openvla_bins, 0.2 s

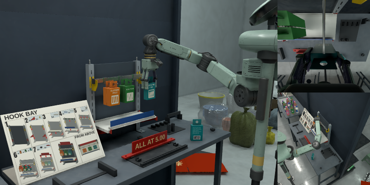R 63 -39 1540, 0 98 20, 73 -14 67, 65. Base. Camera 575, 0 -98 -19

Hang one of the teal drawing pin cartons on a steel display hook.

120 126 136 128 129 131 130 128 128 128
